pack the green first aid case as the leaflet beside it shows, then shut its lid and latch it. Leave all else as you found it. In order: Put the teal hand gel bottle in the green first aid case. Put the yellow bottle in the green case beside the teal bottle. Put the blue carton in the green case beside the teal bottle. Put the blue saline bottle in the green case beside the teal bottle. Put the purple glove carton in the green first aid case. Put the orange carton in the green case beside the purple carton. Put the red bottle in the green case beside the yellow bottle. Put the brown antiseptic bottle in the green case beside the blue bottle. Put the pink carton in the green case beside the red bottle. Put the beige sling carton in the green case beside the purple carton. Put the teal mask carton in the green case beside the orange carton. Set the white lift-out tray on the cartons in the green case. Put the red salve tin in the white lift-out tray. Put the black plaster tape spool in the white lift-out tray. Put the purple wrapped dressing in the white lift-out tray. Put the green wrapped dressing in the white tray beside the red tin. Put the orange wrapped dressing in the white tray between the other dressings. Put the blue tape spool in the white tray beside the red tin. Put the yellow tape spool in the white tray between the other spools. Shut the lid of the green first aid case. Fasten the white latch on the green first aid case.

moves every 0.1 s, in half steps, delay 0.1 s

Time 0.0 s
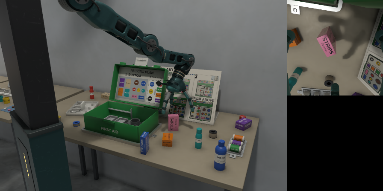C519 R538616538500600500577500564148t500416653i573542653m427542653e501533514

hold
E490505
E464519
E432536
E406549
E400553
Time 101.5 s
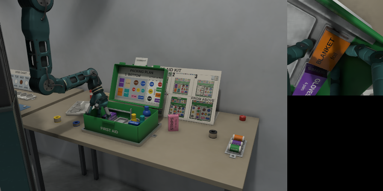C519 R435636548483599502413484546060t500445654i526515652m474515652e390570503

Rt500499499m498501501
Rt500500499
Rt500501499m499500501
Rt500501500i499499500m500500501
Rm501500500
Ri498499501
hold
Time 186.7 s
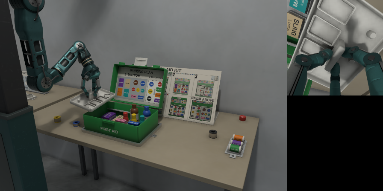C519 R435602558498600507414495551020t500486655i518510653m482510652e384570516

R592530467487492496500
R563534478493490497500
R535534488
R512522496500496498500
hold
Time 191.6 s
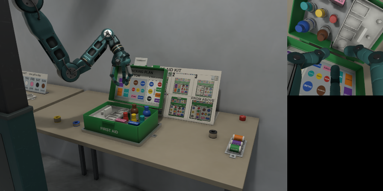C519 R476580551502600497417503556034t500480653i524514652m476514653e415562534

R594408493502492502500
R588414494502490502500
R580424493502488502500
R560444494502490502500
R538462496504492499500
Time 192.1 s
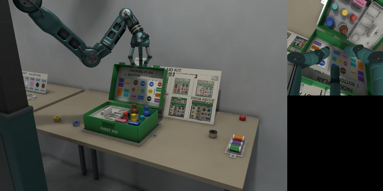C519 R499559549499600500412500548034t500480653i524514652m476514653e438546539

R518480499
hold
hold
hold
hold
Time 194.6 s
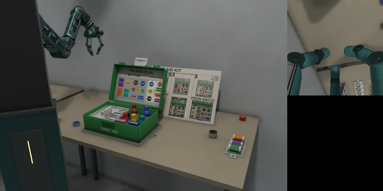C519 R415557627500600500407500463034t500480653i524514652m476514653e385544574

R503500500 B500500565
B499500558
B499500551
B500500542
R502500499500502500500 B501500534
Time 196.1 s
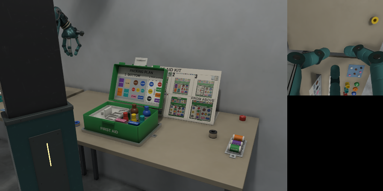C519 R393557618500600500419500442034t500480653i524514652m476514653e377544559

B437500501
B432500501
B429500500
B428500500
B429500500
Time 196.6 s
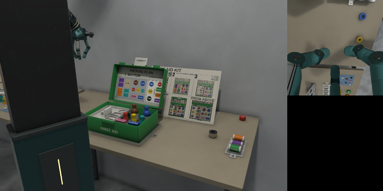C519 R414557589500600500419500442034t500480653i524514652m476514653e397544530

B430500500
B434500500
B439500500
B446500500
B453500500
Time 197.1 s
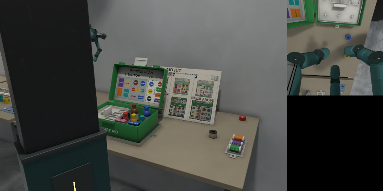C519 R433557562500600501419500442034t500480653i524514652m476514653e416544503

B461500500
B471500501
B480500501
hold
hold
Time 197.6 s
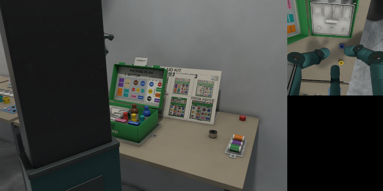C519 R441557550499600501419500441034t500480653i524514652m476514653e424544492

hold
hold
hold
hold
hold
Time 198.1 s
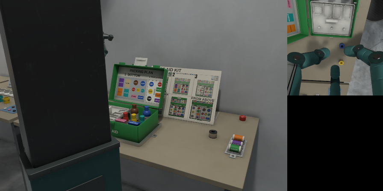C519 R441557551500600500419500441034t500480653i524514652m476514653e424544492

hold
hold
hold
B500500497
B500500490
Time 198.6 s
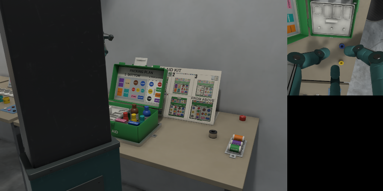C519 R441557551500600500419500442034t500480653i524514652m476514653e424544492

B500500480
B500500470
R503500500 B500500461
B500500453
R503500500 B500500446
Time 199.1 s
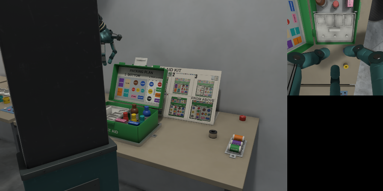C519 R459557549500600500412500453034t500480653i524514652m476514653e433544493

B500500439
B500500433
R501500499 B500500427
B500500422
B500500418
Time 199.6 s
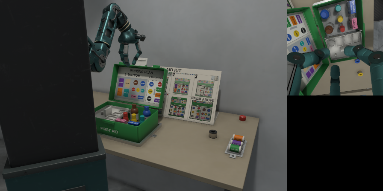C519 R493557538500600500403500477034t500480653i524514652m476514653e453544490

B500500416
B500500415
B500500414
B500500414
B500500415
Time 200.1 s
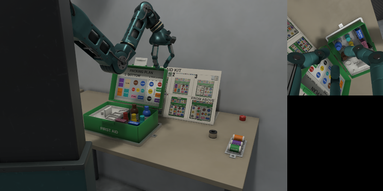C519 R524557517500600500400500504034t500480653i524514652m476514653e475544481

B500500418
B500500421
B500500426
B500500431
B500500438
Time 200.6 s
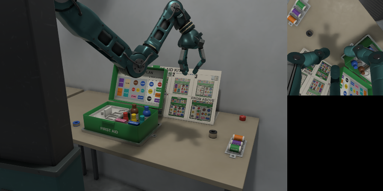C519 R549557487500600501405500532034t500480653i524514652m476514653e491544467

B500500444
B500500451
B500500459
R498500502 B500500468
B500500477
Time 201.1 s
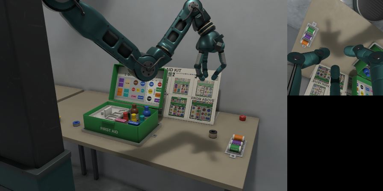C519 R560557466500600501412500548034t500480653i524514652m476514653e499544456

B500500487
R498498502 B502500495
B509500500
B520500501
R503502506 B533500500
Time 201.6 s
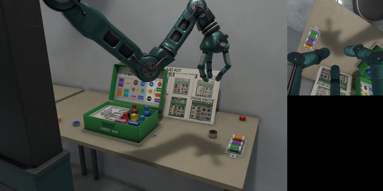C519 R562557466500600501413500549034t500480653i524514652m476514653e502544458

B545500500
B555500500
B562500500
B566500499
B567500499
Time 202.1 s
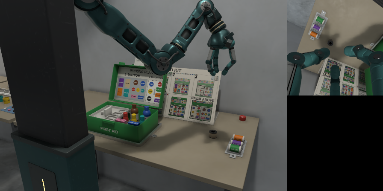C519 R576557492500600500413500549034t500480653i524514652m476514653e516544483

B565500499
B560500500
B552500500
B543500500
B532500499
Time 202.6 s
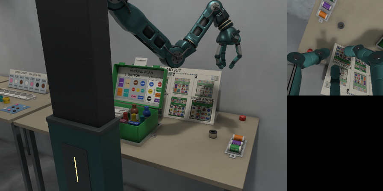C519 R592558520500600500413500550034t500480653i524514652m476514653e531544508

B519500500
hold
hold
hold
hold
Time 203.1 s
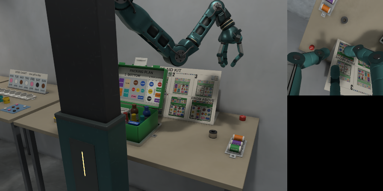C519 R593557521500600500413500550034t500480653i524514652m476514653e533544512

hold
hold
hold
hold
hold
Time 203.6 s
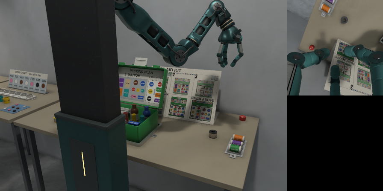C519 R593557522500600500413500550034t500480653i524514652m476514653e533544512

R498500498
R500508500e500508500
R500520502e500520500
R500532502e500532500
R500540500e500540500
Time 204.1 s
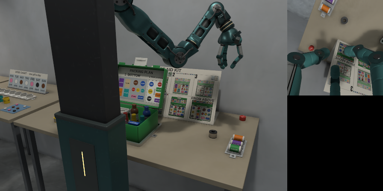C519 R593561522500600500413500550034t500480653i524514652m476514653e533548512

R500548500e498546498
R500554500e496550499
R500554500e496550499
R500548500e498546498
R500540500e500542500
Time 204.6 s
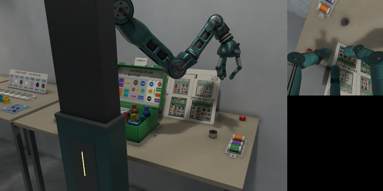C519 R593574522500600500413500550034t500480653i524514652m476514653e532560512

R500540500e500542500
R500540500e502542500
R500542500e500542500
R500540500e500540500
R500538500e500540500
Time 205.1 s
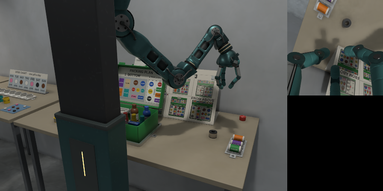C519 R593585522500600500413500550034t500480653i524514652m476514653e532571512

R500540500e500542500
R500542500e500542500
R500542500e500542500
R500540500e500542500
R500540500e500542500
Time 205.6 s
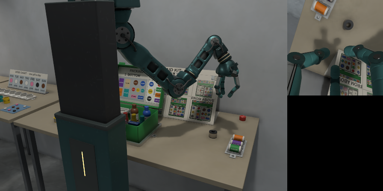C519 R593596522500600500413500550034t500480653i524514652m476514653e532582512

R500542500e500542500
R500542500e500542500
R498540500e500542500
R500534500e502540502
R500524500e507532503
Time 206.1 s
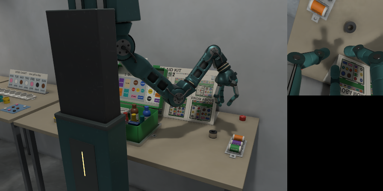C519 R593606522500600500413500550034t500480653i524514652m476514653e532593512

R500512500
hold
R500500500
hold
hold
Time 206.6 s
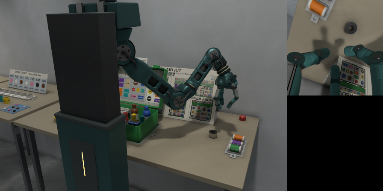C519 R593607522500600500413500550034t500480653i524514652m476514653e533595512

R502502502500498500500
R513506514500490498500
R528508527499482496500
R547512546500470490500
R565518563499458486500
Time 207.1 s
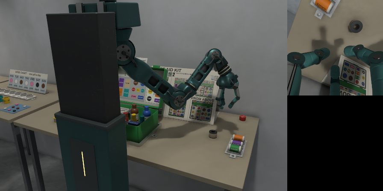C519 R599609527503600500408503538034t500480653i524514652m476514653e534593514

R577524575501452484500
R582526580500450480500
R585528584501452475500
R585530586501454471500
R583534582500456469500
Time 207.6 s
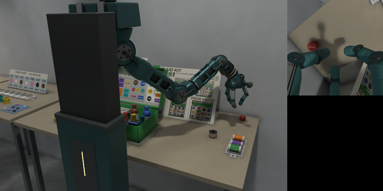C519 R620616547520598504402520497034t500480653i524514652m476514653e537588518

R578540577500460467500
R563546563501470471500
R545548546501478475500
R525546526503488485500
R510538510502494491500
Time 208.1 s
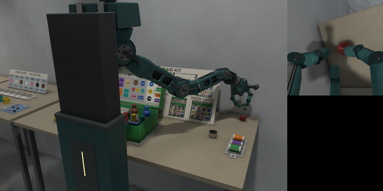C519 R635627562537592511412539474034t500480653i524514652m476514653e539584521

R502520502
hold
hold
hold
Ri506503500m494503500
hold
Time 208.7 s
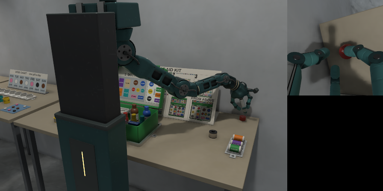C519 R635630562539591512413541474035t500480653i524514652m475514653e538584521

Ri506503500
hold
hold
hold
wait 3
R505518495
